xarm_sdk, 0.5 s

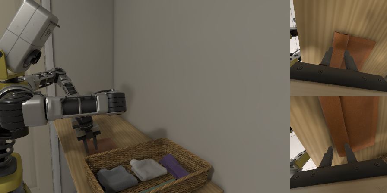R 345 -8 59, 18 -2 -98, 98 -9 18, 34. L 363 156 59, 18 -1 -98, 98 -10 18, 34. Base. Camera 53 -903 532, 55 81 -21, 83 -55 4
right.set_servo_cartesian([344.8, -8.4, 58.6, 169.6, 0.2, 84.6])
right.set_gripper_position(265)
left.set_servo_cartesian([362.8, 155.7, 58.6, 169.7, -0.2, 84.4])
left.set_gripper_position(264)
base.move(0.0, 0.0, 0.0)

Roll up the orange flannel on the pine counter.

right.set_servo_cartesian([347.2, -10.0, 36.0, 169.1, 0.2, 84.6])
left.set_servo_cartesian([359.1, 156.8, 36.6, 169.2, 0.3, 84.9])
